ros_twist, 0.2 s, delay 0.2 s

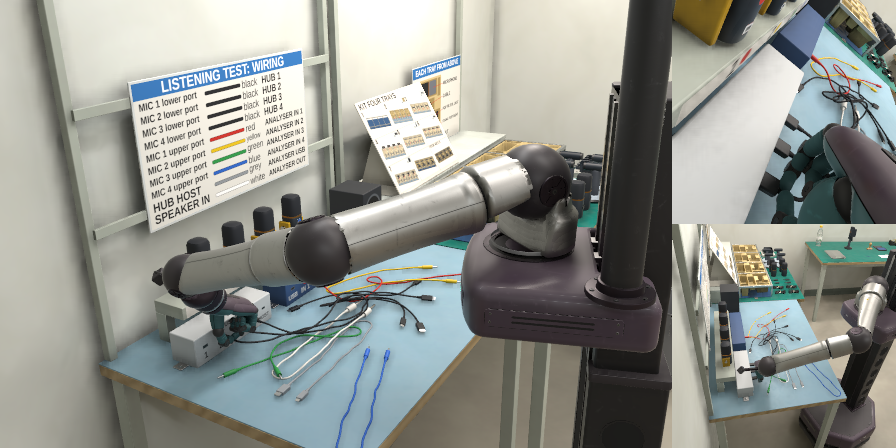R 619 -50 31, 0 -3 -100, -32 -95 3, 0, tips 16 39 106, 19 52 109, 7 45 63, -10 43 56, -22 42 51. Base. Camera 73 1037 729, 26 -90 -35, -96 -27 -4

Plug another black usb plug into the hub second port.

twist: {linear: {x: 0.000, y: 0.000, z: 0.000}, angular: {x: 0.00, y: 0.00, z: 0.00}}
gripper: {position: 0.003}
thumb: {thumb_x: -0.007, thumb_y: -0.068, thumb_z: 0.031}
index: {index_x: -0.013, index_y: 0.074, index_z: 0.028}
middle: {middle_x: 0.000, middle_y: -0.005, middle_z: 0.032}
ring: {ring_x: 0.000, ring_y: -0.001, ring_z: 0.013}
little: {little_x: 0.004, little_y: -0.010, little_z: 0.026}
cmd_vel: {linear: {x: 0.000, y: 0.000}, angular: {z: 0.00}}
